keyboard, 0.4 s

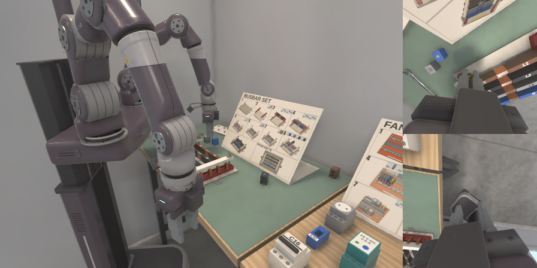R -58 373 364, 0 100 0, -62 0 -79, 36. L 20 403 974, 1 100 1, -19 1 -98, 12. Base. Camera 1361, -2 38 92, 100 6 0

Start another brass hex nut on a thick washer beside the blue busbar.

L> a28 r4 s100 q22 x12
